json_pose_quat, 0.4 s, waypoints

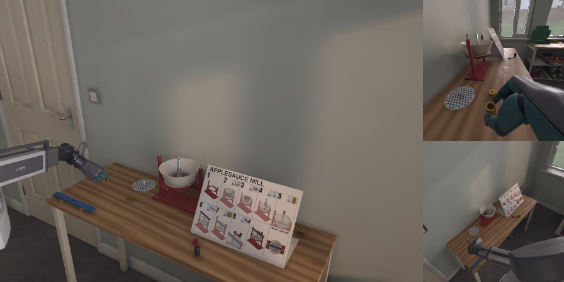R 595 276 102, 60 14 -79, 24 -97 0, 2, tips 15 31 121, 16 62 122, 7 33 71, -8 28 64, -17 31 56. Base. Camera 137 -1275 995, 53 74 -41, 82 -57 1
{"arm": {"position": [0.595, 0.276, 0.102], "rotation": [0.038, -0.938, -0.113, -0.325], "gripper": 0.002, "thumb": [0.015, 0.031, 0.121], "index": [0.016, 0.062, 0.122], "middle": [0.007, 0.033, 0.071], "ring": [-0.008, 0.028, 0.064], "little": [-0.017, 0.031, 0.056]}, "base": [0.000, 0.000, 0.000]}

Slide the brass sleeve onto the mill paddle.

{"arm": {"position": [0.594, 0.277, 0.102], "gripper": 0.000, "thumb": [0.016, 0.043, 0.117], "index": [0.017, 0.051, 0.119], "middle": [0.007, 0.032, 0.071], "ring": [-0.008, 0.029, 0.063], "little": [-0.016, 0.031, 0.057]}, "base": [0.009, -0.018, 0.000]}
